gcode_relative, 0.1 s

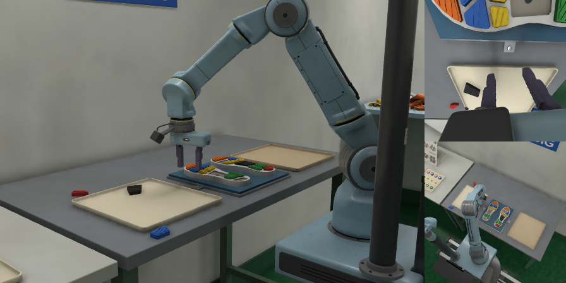R 474 221 74, 0 -1 -100, -97 -24 0, 43. Base. Camera -365 1087 382, 63 -75 -20, -76 -65 0

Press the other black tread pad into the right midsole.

G91 G1 X16.6 Y24.1 Z-1.7 A0.1 B0.2 C6.3 S43.4
